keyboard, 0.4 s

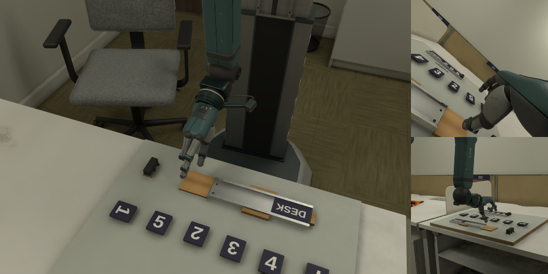R -28 597 511, -19 87 -45, -39 -49 -78, 49, tips 15 3 124, 15 90 126, 6 44 74. Camera 689, 0 70 71, 100 0 0

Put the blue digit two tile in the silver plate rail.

> d5 f20 s77 i14 q4 l6 x1
